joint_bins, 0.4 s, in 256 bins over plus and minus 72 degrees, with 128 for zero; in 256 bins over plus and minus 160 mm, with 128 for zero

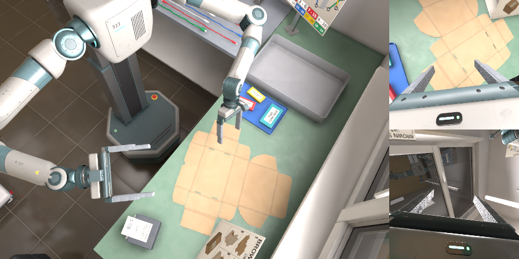R joints 42 84 -42 111 8 23 -83, 627 -366 1348, 67 73 11, -72 62 30, 128. L joints 74 33 -93 103 57 -59 76, 663 68 942, 35 -28 -89, -7 -96 28, 128. Torso joints 826. Base. Camera 851 -450 2123, -25 32 -91, 74 67 4

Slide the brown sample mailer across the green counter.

147 110 101 117 168 93 162 255 128 128 128 128 128 128 128 255 129 128 128 128
